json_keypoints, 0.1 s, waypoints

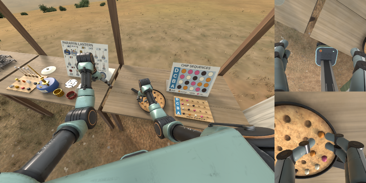R 549 -173 74, 0 0 -100, 41 91 0, 20, tips 0 -20 146, 12 18 146, -12 18 146. L 628 151 267, 0 0 -100, 0 -100 0, 126, tips 0 75 145, 12 -74 147, -12 -74 147. Base. Camera 128 -18 793, 59 -14 -79, -23 -97 0
{"right": {"points": [548.5, -172.6, 193.6, 540.4, -190.9, 73.6, 556.8, -154.2, 73.7], "thumb": [0.0, -19.5, 145.8], "index": [11.5, 17.8, 146.2], "middle": [-11.5, 17.7, 146.1]}, "left": {"points": [628.5, 151.3, 386.9, 628.3, 78.3, 266.9, 628.2, 224.4, 267.0], "thumb": [0.0, 75.1, 145.4], "index": [11.5, -74.1, 146.5], "middle": [-11.5, -74.1, 146.5]}, "base": [0.0, 0.0, 0.000]}

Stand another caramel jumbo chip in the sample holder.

{"right": {"points": [548.4, -172.6, 186.0, 540.9, -190.3, 65.9, 556.7, -154.3, 66.0], "index": [11.5, 16.9, 146.1], "middle": [-11.5, 16.9, 146.0]}, "left": {"points": [628.5, 151.4, 386.8, 628.4, 78.4, 266.8, 628.3, 224.5, 266.8]}, "base": [-0.9, -0.4, 0.000]}
